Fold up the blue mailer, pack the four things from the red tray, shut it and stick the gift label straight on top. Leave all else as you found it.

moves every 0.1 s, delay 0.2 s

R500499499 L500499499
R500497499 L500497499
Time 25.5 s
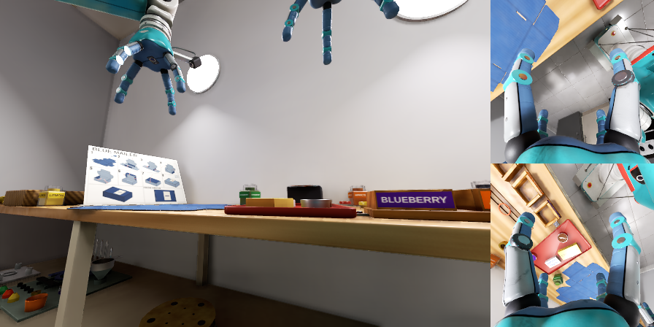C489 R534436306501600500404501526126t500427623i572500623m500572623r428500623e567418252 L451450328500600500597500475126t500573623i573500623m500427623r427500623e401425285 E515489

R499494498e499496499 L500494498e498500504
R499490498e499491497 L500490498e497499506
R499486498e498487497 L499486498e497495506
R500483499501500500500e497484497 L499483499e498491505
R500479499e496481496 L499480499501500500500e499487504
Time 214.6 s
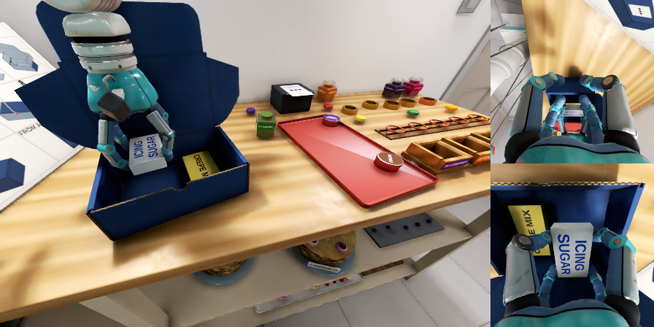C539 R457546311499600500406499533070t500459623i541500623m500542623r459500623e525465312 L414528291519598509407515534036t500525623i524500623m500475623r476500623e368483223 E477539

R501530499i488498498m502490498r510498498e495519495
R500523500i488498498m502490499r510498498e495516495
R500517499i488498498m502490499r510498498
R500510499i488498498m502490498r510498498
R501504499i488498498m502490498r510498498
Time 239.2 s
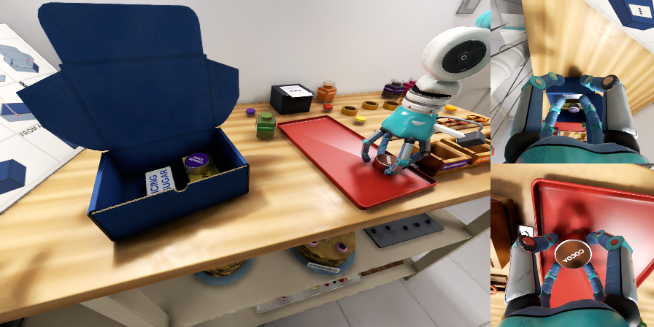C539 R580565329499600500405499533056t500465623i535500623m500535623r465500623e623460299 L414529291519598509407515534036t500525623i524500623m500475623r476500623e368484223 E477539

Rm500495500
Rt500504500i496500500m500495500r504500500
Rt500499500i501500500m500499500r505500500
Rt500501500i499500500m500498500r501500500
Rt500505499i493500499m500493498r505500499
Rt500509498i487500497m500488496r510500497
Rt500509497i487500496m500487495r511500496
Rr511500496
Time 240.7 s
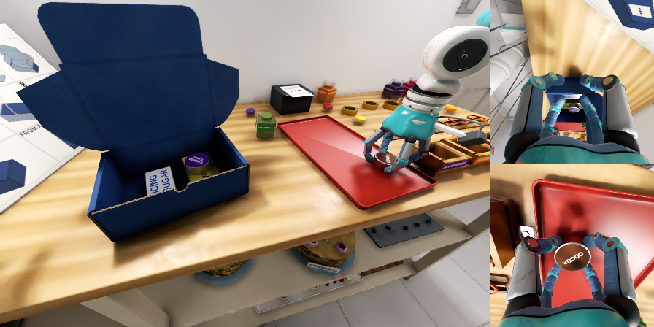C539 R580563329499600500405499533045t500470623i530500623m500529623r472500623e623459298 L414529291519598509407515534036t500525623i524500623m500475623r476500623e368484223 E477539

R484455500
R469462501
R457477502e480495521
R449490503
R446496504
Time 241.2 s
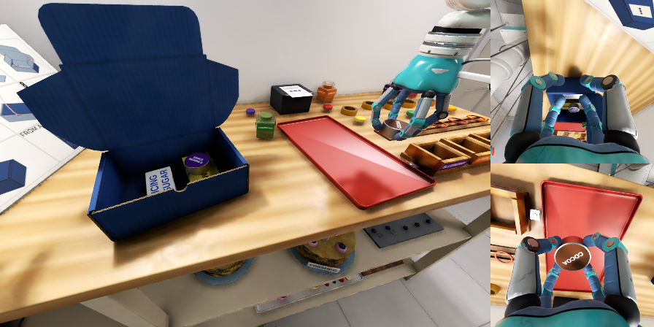C539 R573542329499600500405499533045t500470623i530500623m500529623r472500623e625451294 L414528291519598509407515534036t500525623i524500623m500475623r476500623e368484223 E477539

R446498503
R446498503
R447498503
R446499503e454504524
R446499502
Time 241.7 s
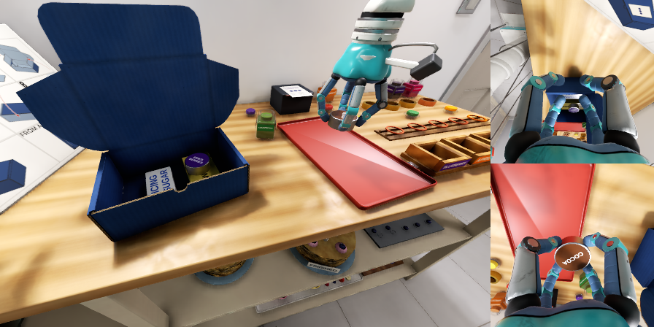C539 R545540331500600500405500533045t500470623i530500623m500529623r472500623e607453311 L414529291519598509407515534036t500525623i524500623m500475623r476500623e368484223 E477539

R447498499
R447498495
R447498491
R447498488e452503506
R449499485500500500500
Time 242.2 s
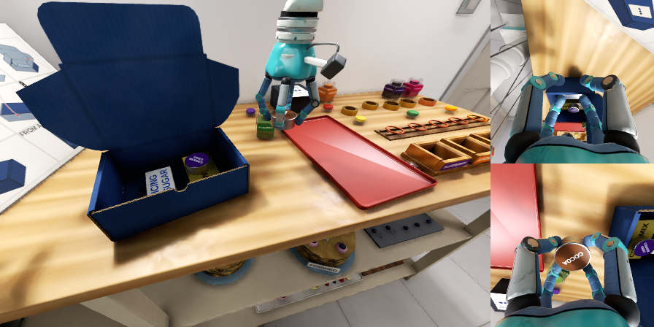C539 R515540332500600500406500533045t500470623i530500623m500529623r472500623e581456321 L414528291519598509407515534036t500525623i524500623m500475623r476500623e368484223 E477539

R450499482
R450498480
R450498479
R451498479e453505490
R451498479e452504486
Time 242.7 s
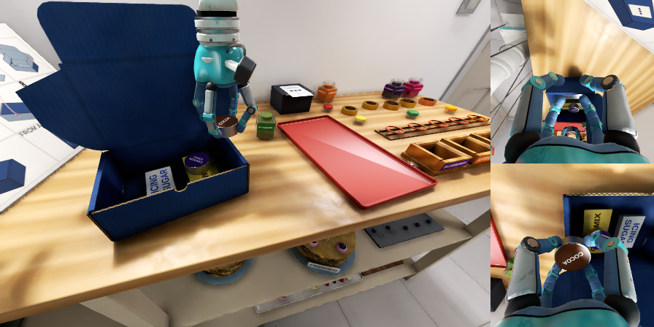C539 R487539323500600500406500533045t500470623i530500623m500529623r472500623e555459322 L414528291519598509407515534036t500525623i524500623m500475623r476500623e368484223 E477539

R452499480
R457501481
R471506487
R486512493
R496509498
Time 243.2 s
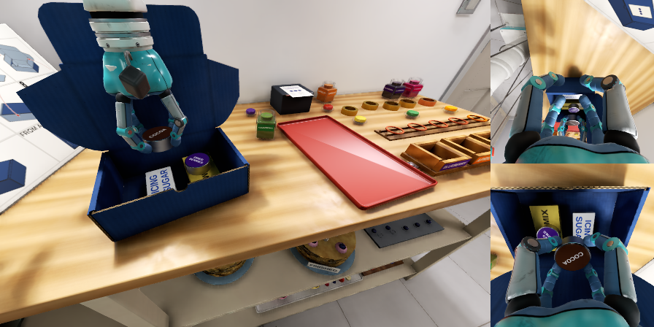C539 R461540313500600500406500533045t500470623i530500623m500529623r472500623e530464315 L414529291519598509407515534036t500525623i524500623m500475623r476500623e368484223 E477539

R499502499
hold
hold
R501508499
R500517500
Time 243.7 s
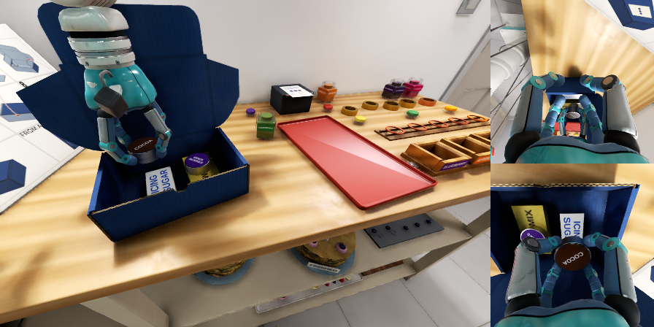C539 R457544311500600500406500533045t500470623i530500623m500529623r472500623e526467312 L414529291519598509407515534036t500525623i524500623m500475623r476500623e368484223 E477539

R500524499
R501525499i488499496m501489497r511499496e494514496
R501521499
R500514500
R500510500
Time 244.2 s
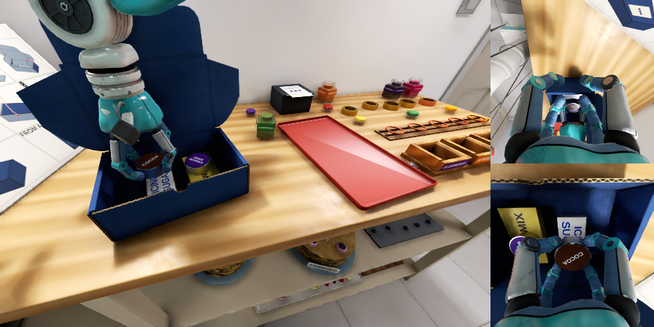C539 R457554311500600500406500533045t500470623i530500623m500529623r472500623e524473311 L414529291519598509407515534036t500525623i524500623m500475623r476500623e368484223 E477539

R501507499
R501504499
Rm501488497r511499497
R500498499m501488497r511499497
Ri488499496m501488496r511499496
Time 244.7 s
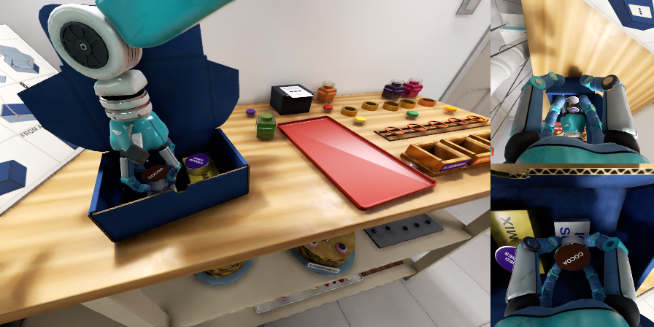C539 R457560311500600500406500533045t500470623i530500623m500529623r472500623e523477310 L414529291519598509407515534036t500525623i524500623m500475623r476500623e368484223 E477539

Ri488499496m501488496r511499496
Ri488499496m501488496r511499496
R501499499i488499496m501489496r511499496
R501501499i488499496m501489496r511499496
Ri488499496m501489496r511499496
R500500500i488499497m501489497r511499497
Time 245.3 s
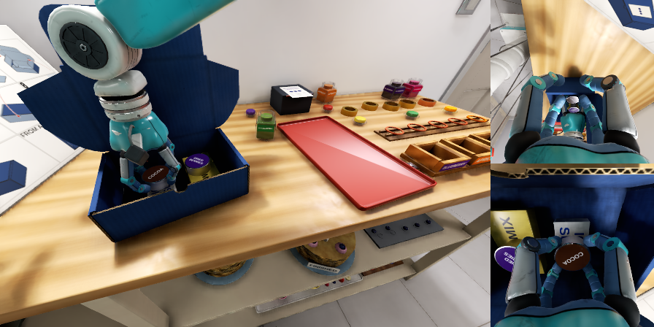C539 R457560311500600500405500533045t500470623i530500623m500529623r472500623e523477310 L414529291519598509407515534036t500525623i524500623m500475623r476500623e368484223 E477539

Ri488499497m501489497r511499497
Ri488499497m501489497r511499497
Ri488499496m501489497r511499497
Rt500504499i494499499m501494499r505499499
Rt500499500i499500500m500499500r501500500
Rt500498500i502500500m500501500r499500500
Rt500497500i503500500m500503500r497500500
Rt500497500i504500500m500504500r496500500
Rt500495500i505500500m500506500r493500500
hold
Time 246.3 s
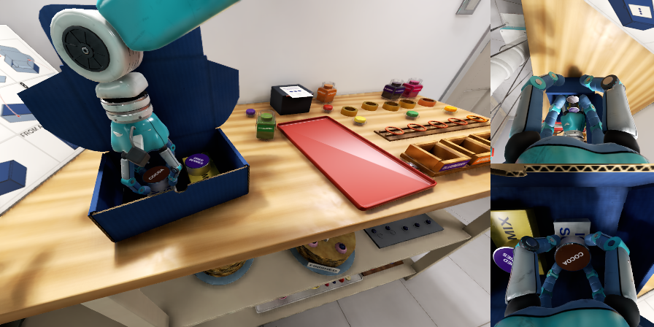C539 R457561311500600500406500533050t500468623i533500623m500531623r469500623e523478310 L414529291519598509407515534036t500525623i524500623m500475623r476500623e368484223 E477539

hold
Ri501500500
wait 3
R500496499e503503501 L500496499
R500490499e506508501 L500490499e501498500
R501483499e508507500 L501482499e502492500
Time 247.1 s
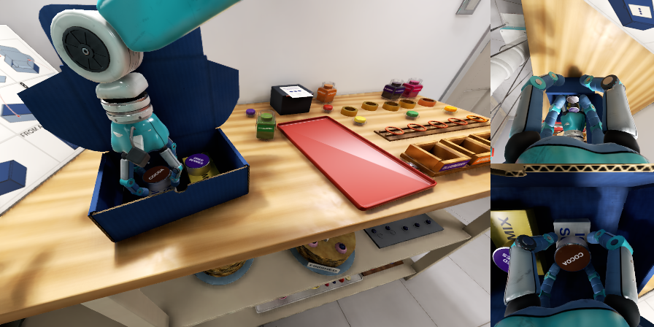C539 R457561311500600500406500533060t500463623i537500623m500537623r463500623e523478310 L414529291519598509407515534036t500525623i524500623m500475623r476500623e368484223 E477539

R501476499e508502499 L501476499e502485500
R501472499e507499498 L501473499e501482501
R501475498e504496497 L500475499e501483501
R500478499e503494496 L500477499e501483500
R500478499e502495495 L500478499e501483500
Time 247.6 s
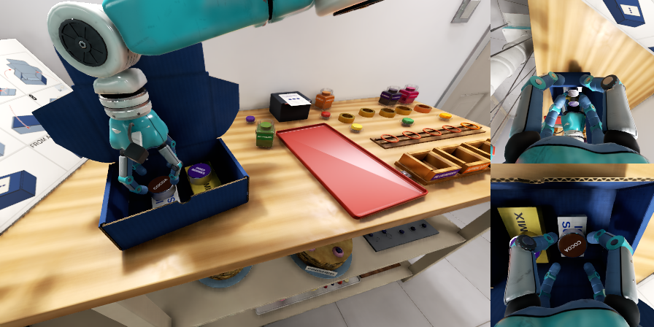C539 R457559311500600500406500533060t500463623i537500623m500537623r463500623e527487310 L414527291519598509407515534036t500525623i524500623m500475623r476500623e369486223 E477539

R501479499e502496494 L501479499e501483500
R501485499e501499493 L501485499e502487499
R500493499e500505493 L500493499e501495500
Re500507496
hold
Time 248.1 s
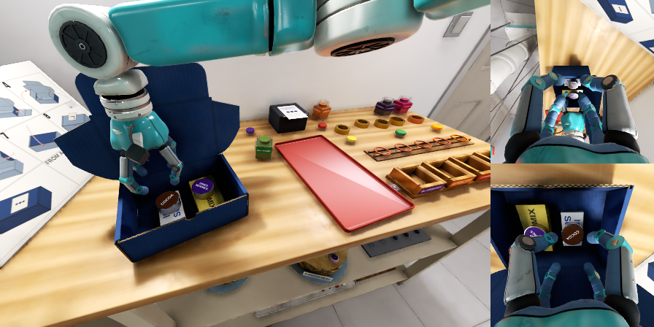C539 R457560311499600500406499533060t500463623i537500623m500537623r463500623e529497307 L414528291519598509407515534036t500525623i524500623m500475623r476500623e369489223 E477539

L501497500
L501497499
R501496499t500504500i496500500m500495500r504500500 L501498499
R502487498500499500500t500512500i488500500m500488500r512500500 L500499503502499497500
R503476497500497500500i488500500 L499499507503498495500
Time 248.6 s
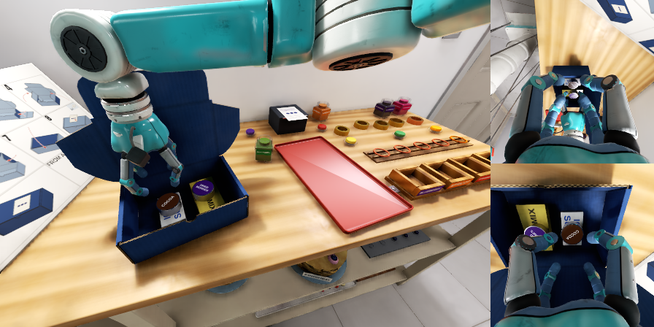C539 R456561311499600500406499533060t500463623i537500623m500537623r463500623e529499306 L414529291519598509407515534036t500525623i524500623m500475623r476500623e370489223 E477539

R506471498501492500500t500507498i490500497m500490497r510500497 L499499507503498495500
R509470500503487501500t500502500i497500500m500497500r502500500 L500499506503498495500
R511472501503484501500t500505499i492500498m500492498r507500498 L500498506503498496500
R512475501503483501500t500513495i483500493m500482493r517500493 L499498506503498496500
R511477502503483501500t500502499i497500499m500497499r503500499 L499499506503499496500
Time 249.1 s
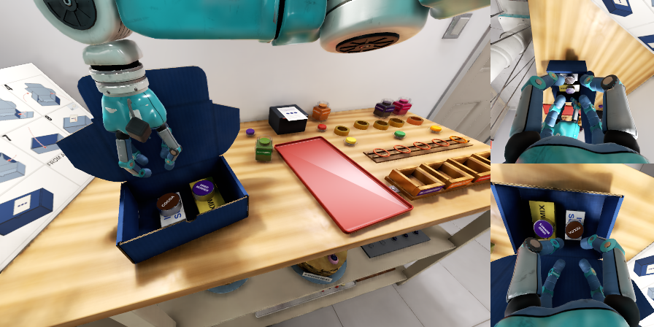C539 R459550311499600502402498522037t500474622i525500622m500525622r475500622e532494310 L413529294526595514408521532036t500525623i524500623m500475623r476500623e370491222 E477539

R511478502502483502500t500497502i505500502m500505502r496500502 L499499505502499496500
R511477502502483502500 L500499505502498496500
R511477502503483501500t500496502 L500499506503498496500
R511477502503483501500 L500499506503498495500
R511477502503483501500 L499499506503498495500
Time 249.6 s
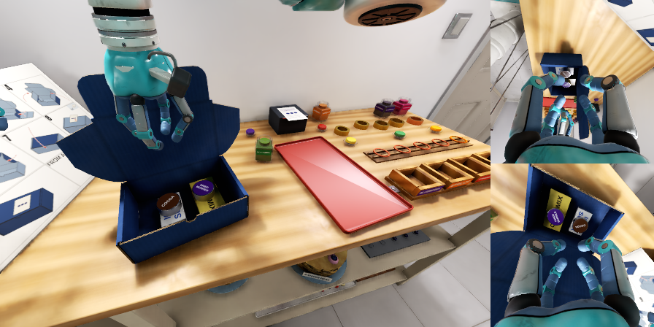C539 R465537313494600506401495490031t500477623i522500622m500522622r478500622e540488316 L413529298533592519408527530036t500525623i524500623m500475623r476500623e370493221 E477539

R511477502503483501500 L499499506503498496500
R511478502503484501500 L500498506503498496500
R511478502503484501500 L500499505503499496500
R511477502502483502500 L499499505502499496500
R511477503502483502500 L499499505502498496500
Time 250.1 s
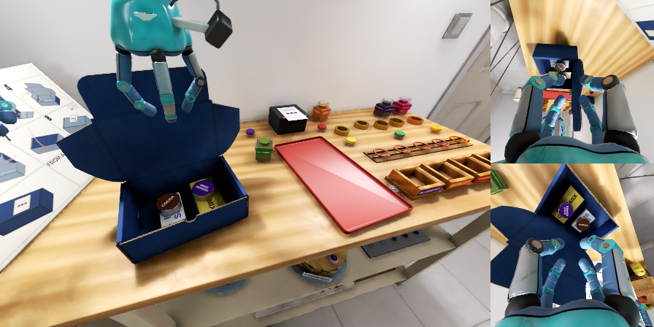C539 R471526314490599510409495459035t500475623i525500623m500524623r476500623e547481320 L413529302540588525410533528036t500525623i524500623m500475623r476500623e370495220 E477539

R511478503503483501500 L500499505502498496500
R509479504503483501500 L500499505503499496500
R506481505503483501500 L500498505503499496500
R504483508503483502500 L500499504502499497500
R500485511502483502500 L500499504502499497500
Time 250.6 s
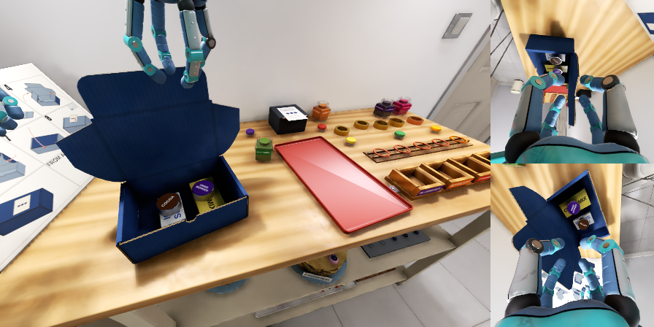C539 R476514317484598510427495431035t500475623i525500623m500524623r476500623e555475322 L412529306546584530412538528036t500525623i524500623m500475623r476500623e371498220 E477539

R495490517502484502500 L500499502501499498500
R488494521503484502500 L500499501501499498500
R482499525503484502500 L500499501
R479503527502485502500 L500499501501499499500
R482504523502488502500 L500498502501499499500
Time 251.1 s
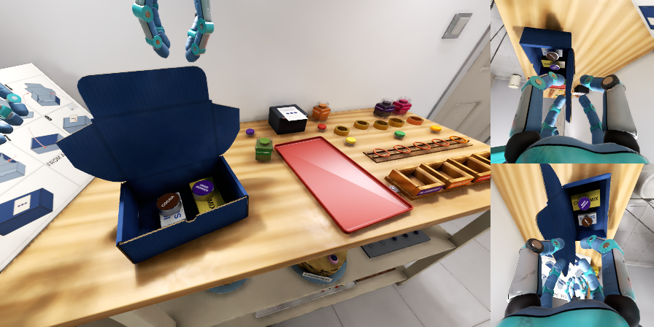C539 R474508325477597509452497412035t500475623i525500623m500524623r476500623e557472323 L412529308550580533414542527036t500525623i524500623m500475623r476500623e372499220 E477539

R488503516502492501500 L500498501501500499500
R494500507 L500498500
hold
hold
R501499499
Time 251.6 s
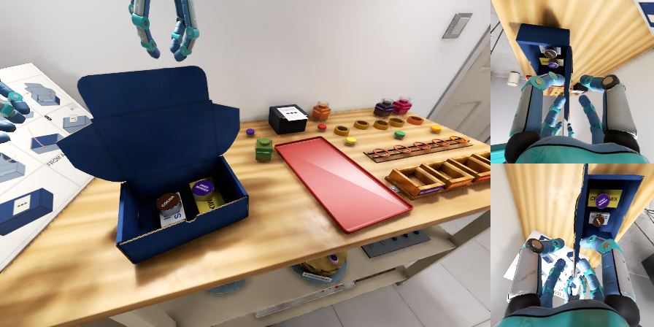C539 R466510335474596506470498405035t500475623i525500623m500524623r476500623e550472321 L412529309551579535414543527036t500525623i524500623m500475623r476500623e372500220 E477539

E501500
E517500
E540500
E558500
E556500
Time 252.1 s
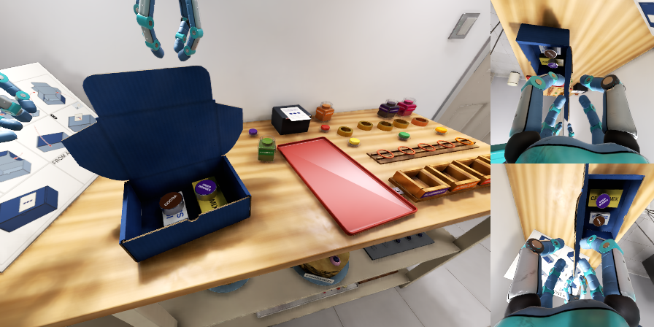C539 R470510336474596508466499406035t500475623i525500623m500524623r476500623e553473320 L415529312552579533415543530036t500525623i524500623m500475623r476500623e372500224 E479539

hold
hold
hold
hold
hold
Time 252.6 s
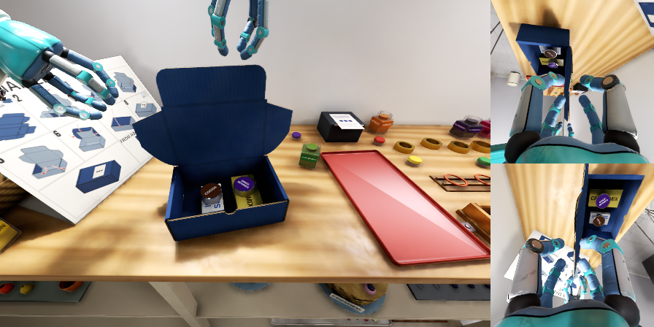C539 R494510340477596513447499416035t500475623i525500623m500524623r476500623e572473306 L435529328558579521424543548036t500525623i524500623m500475623r476500623e374500252 E492539

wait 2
R500508500498500500500e499502500
R499517501
R499520500
R500519498501499501500
R501519498502500501500
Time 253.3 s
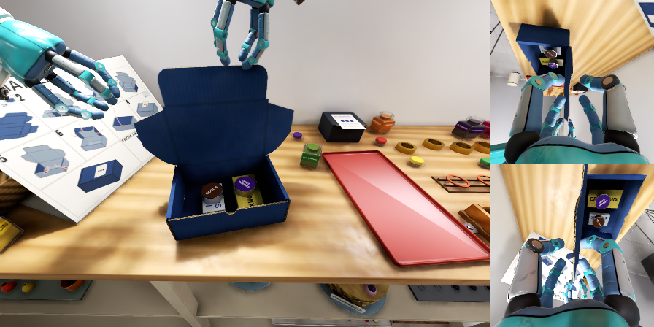C539 R494515341477597511446497416035t500475623i525500623m500524623r476500623e572474305 L436529328558579521424543548036t500525623i524500623m500475623r476500623e374500252 E492539

R501516498
R500509499501500500500
hold
hold
hold
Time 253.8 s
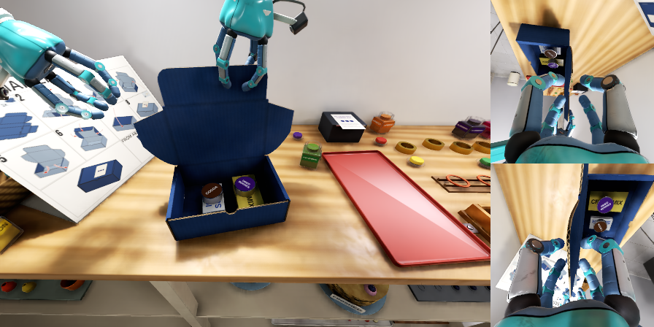C539 R494524340476596513446498416035t500475623i525500623m500524623r476500623e573479305 L436529328558579521424543548036t500525623i524500623m500475623r476500623e374500252 E492539

hold
Rt500504500i496500500m500496500r503500500
Rt500505500m500495500r504500500
Ri495500500
Rt500505500i495500500m500495500r504500500
Rt500505500i495500500m500495500r504500500
Rt500505500i495500500m500495500r504500500
Rt500505500i495500500m500495500r504500500
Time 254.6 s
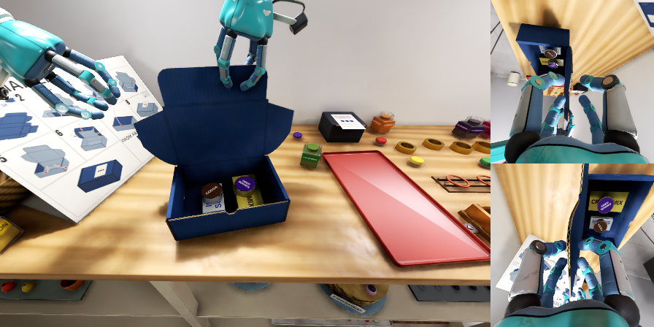C539 R494524340476596513447498416025t500480623i520500623m500519623r479500623e573479305 L436529328558579521424543548036t500525623i524500623m500475623r476500623e374500252 E492539

Rt500505500i495500500m500495500r504500500
Rt500505500i495500500m500495500r504500500
Rt500505500i495500500m500495500r505500500
Rt500505500i495500500m500494500r505500500
Rt500505500i494500500m500494500r505500500
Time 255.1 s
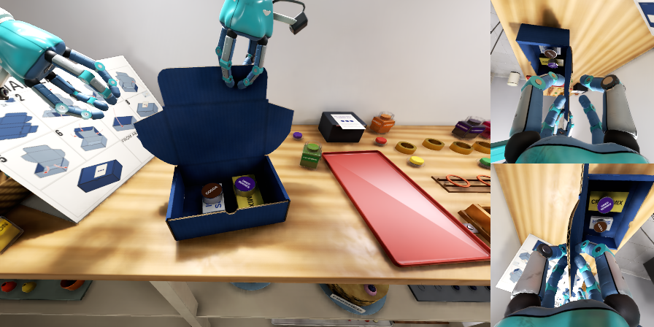C539 R494524340476596513447498416011t500488623i514500623m500513623r485500623e573479305 L436529328558579521424543548036t500525623i524500623m500475623r476500623e374500252 E492539

Rt500500499i499500499m500499499r505500500
Rt500499499i500500499r505500500
Rt500506497i492500496m500492496r505500497
Rt500511495i485500492m500484492r511500493
Rt500516492i478500487m500478487r517500488
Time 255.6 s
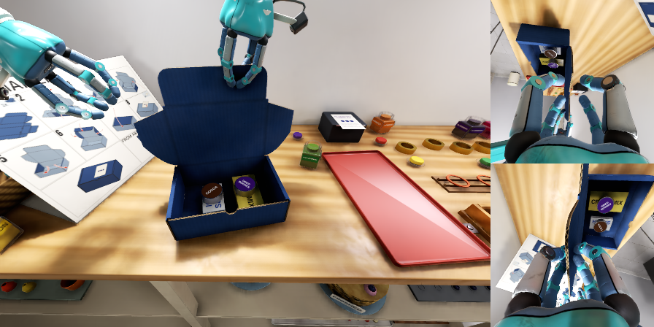C539 R494523340476596513447498416007t500490623i511500624m500510624r490500624e573479305 L436529328558579521424543548036t500525623i524500623m500475623r476500623e374500252 E492539

Ri479500487m500478487r518500488
hold
R500498499
hold
hold
R501499496507500502500
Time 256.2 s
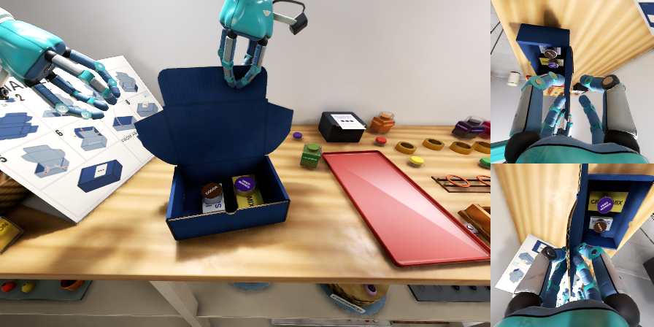C539 R494524340476596513447498415002t500492623i509500623m500508624r491500622e573479305 L436529328558579521424543548036t500525623i524500623m500475623r476500623e374500252 E492539

R502500493514500504500
R503501491516499505500
R503502491516499505500
R502502492517500504500
R502503492517500504500
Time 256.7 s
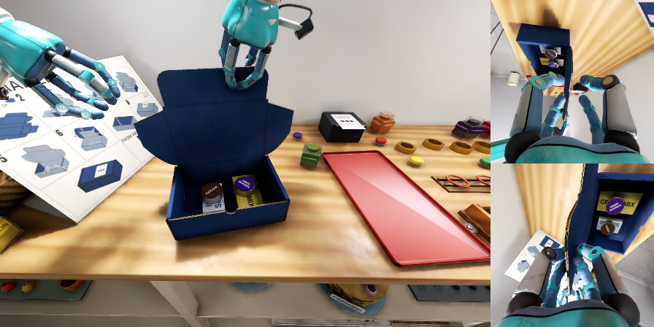C539 R495524338470591530447511416002t500492624i509500623m500508624r491500623e579481304 L436529328558579521424543548036t500525623i524500623m500475623r476500623e374500252 E492539

R503503492517499505500
R503504492517499505500
R503505491517499505500
R503506490517498505500
R503507489517498505500
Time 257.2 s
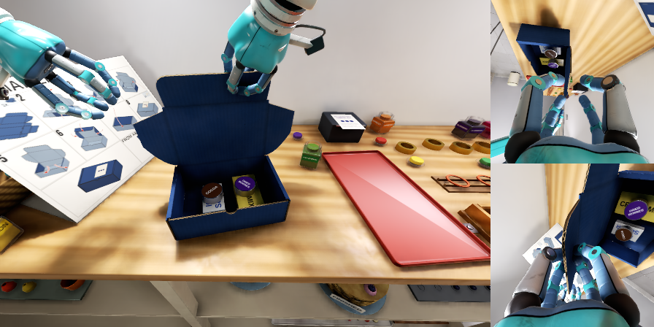C539 R496525334463574555446531422002t500492624i509500623m500508624r490500623e587486301 L436529328558579521424543548036t500525623i524500623m500475623r476500623e375500252 E492539

R503509489517498505500t500515490i481499488m501480486
R503511488517498505500
R504513487517498504500
R504515488517498504500
R503516489516498504500
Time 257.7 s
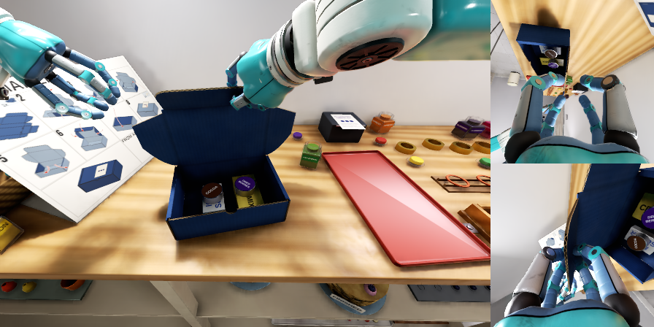C539 R497527328454550573445549432001t500492623i509500623m500507624r491500623e593497297 L436529328558579521424543548036t500525623i524500623m500475623r476500623e374500252 E492539

R503517490515498504500i482499489m501480487r518499488
R503516493513499503500t500514492i483499490r518499489
R502512497507499501500
R501508500i483499490m501480487r517499489
hold
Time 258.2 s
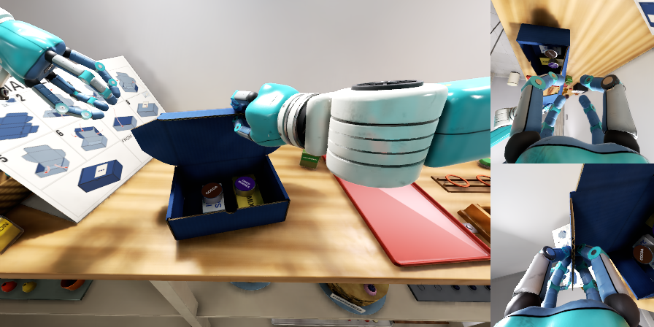C539 R498533323449525582443562446001t500493623i508500623m500507624r492500622e596510289 L436529328558579521424543548036t500525623i524500623m500475623r476500623e374500253 E492539

Ri483499490m501480486r517499489
Ri483499490r517499489
R501504501500500500500i483499490r517499489
R501506502504500501500i483499490m501479486r517499489
R501509502509499502500i483499490m501479486r517499489e500508494
R501511502512499502500i483498490m501479486r517499489
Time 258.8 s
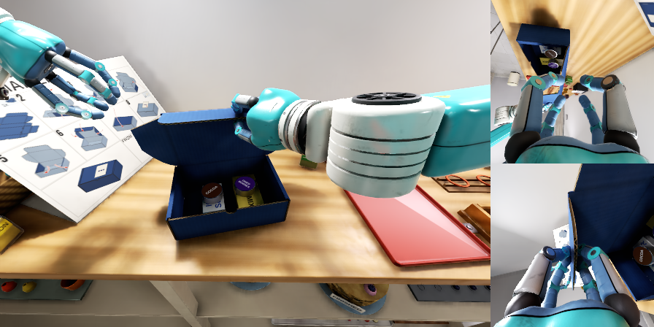C539 R498533323448523582443562447001t500493623i508500623m500507624r492500622e597511288 L436529328558579521424543548036t500525623i524500623m500475623r476500623e374500252 E492539

R500511503512498502500i483498490m501479486r517499489
R500514505512498502500i483498489m501479486r517498489
R500517507511499502500i483498489m501479486r517498489
R499518509508500501500i483498489m501479485r517498489
R499519509505500500500i483498489m501478485r516498489
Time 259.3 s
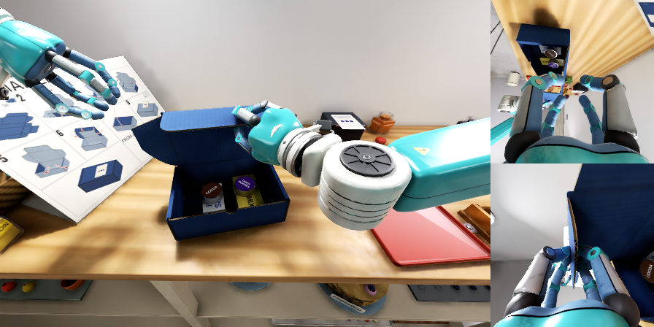C539 R498536324445502584441570460002t500493623i508500623m500508624r492500622e597517284 L436529328558579521424543548036t500525623i524500623m500475623r476500623e374500253 E492539

R500516506502500500500i483498489m501478485r516498490
Ri480500487r516500489
hold
R501512501
R501511501t500512493i485500490m500483489r513500492 L501501501
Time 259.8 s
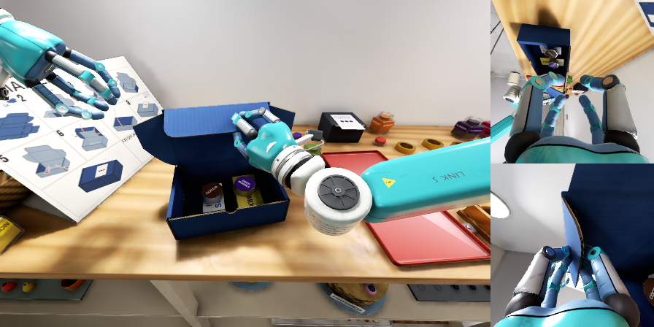C539 R497539327445488583439574470003t500492623i508500623m500509625r492500622e594520282 L436529328558579521424543549036t500525623i524500623m500475623r476500623e374500253 E492539

R501506500497499499500t500504498i495500497m500494497r504500498 L505506502
R501500499498499500500t500499500i501500500m500501500r499500500 L508511502501500500500
R501497497493500499500t500497500i502500500m500502500r498500500 L509511502
R501493496487501497500t500496500i503500500m500504500r497500500 L509509501501500500500
R502487494484502496500t500496500i504500500m500504500r496500500 L505505499
R503481493482502496500t500488500i512500500m500513499r486500501e505482512 L502501499
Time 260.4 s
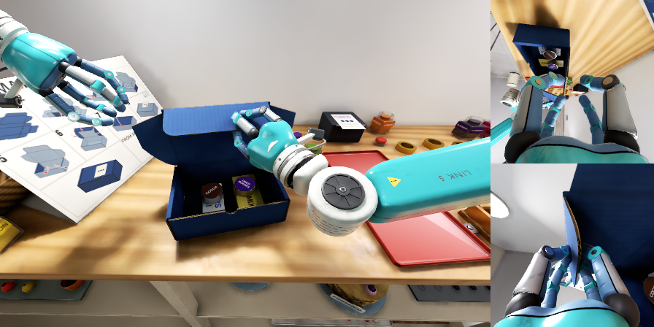C539 R497538326445491583440573468007t500490623i510500624m500510625r491500622e595519282 L439533329558579521424543549036t500525623i524500623m500475623r476500623e376502253 E492539

R502478490482502496500t500484499i514500500m500514499r481500500e502480514
R502476487482503496500t500488499m500511498r480500499e499480514
R507479488483504495500t500495500m500506499r488500499
R512483491484505494500t500501501i503500500r499500501
R517489496485507493500t500502500r505500501
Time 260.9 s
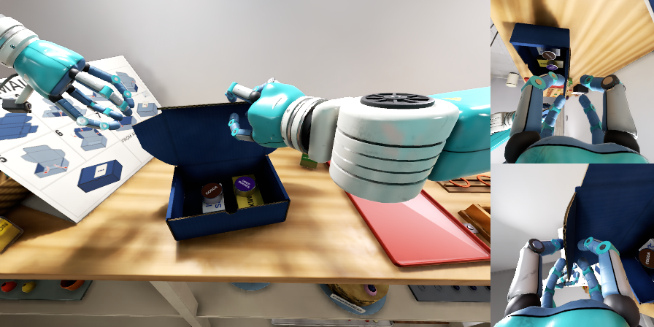C539 R498529321448521583443563448035t500475623i522500623m500523624r474500623e597511287 L440535329558579522424542549036t500525623i524500623m500475623r476500623e377503253 E492539

R519493499485508492500t500501500r506500501
R520494501485508492500
R521494502486507492500
R521496503485507493500
R520497505484507494500
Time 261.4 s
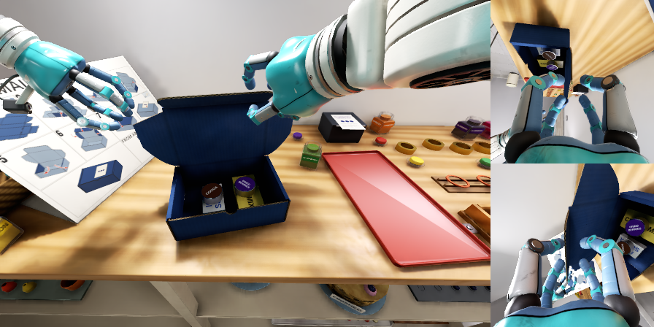C539 R508524319463551578443554438036t500475623i525500623m500525623r474500623e598501292 L440535329558579522424542549036t500525623i524500623m500475623r476500623e377503253 E492539

R519498507483506496500
R518499510483504498500
R517502513483502502500
R515504515482501505500
R512505516483500507500
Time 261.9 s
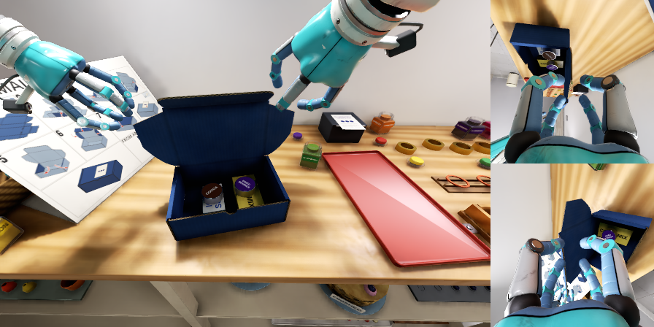C539 R519524323477575562441540430036t500475623i525500623m500525623r475500623e603493294 L440535329558579522424542549036t500525623i524500623m500475623r476500623e377503253 E492539

R510506517484499508500
R509507518485498510500
R508507518486498511500
R508507518486498511500
R507508518486498511500
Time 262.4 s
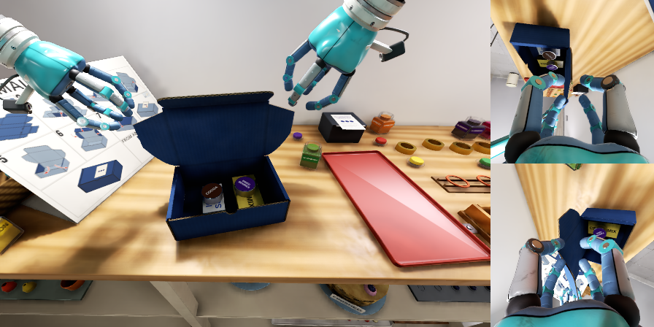C539 R525528332466587536439508422036t500475623i525500623m500525623r475500623e611491290 L440535329558579522424542549036t500525623i524500623m500475623r476500623e377503253 E492539

R507508519486498511500
R507508518486498511500
R507507517487498510500
R506506515488498509500
R504504511491498507500
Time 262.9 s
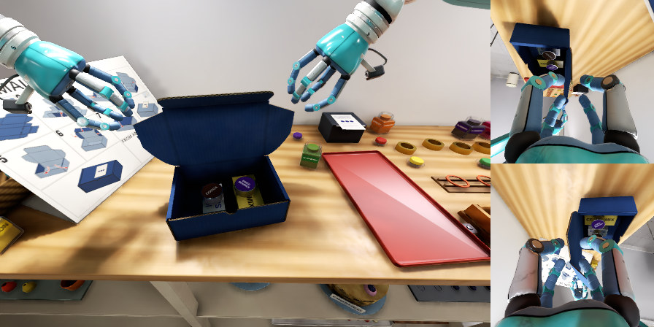C539 R529533342447584511443474422036t500475623i525500623m500525623r475500623e611494288 L440535329558579522424542549036t500525623i524500623m500475623r476500623e377503253 E492539

R502502506495499504500
R501500502498500502500
hold
hold
hold
